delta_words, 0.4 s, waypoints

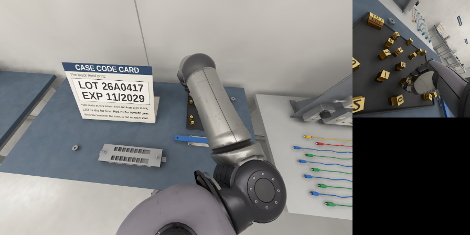R 124 611 450, -1 100 0, 80 0 -60, 5, tips 13 27 105, 13 51 106, 5 37 62, -8 34 55. Base. Head -25 59. Camera 644, 0 86 51, 100 0 0

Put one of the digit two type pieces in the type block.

R right 0 close 5t501508498i501492498m500500497r500500497 B500500500
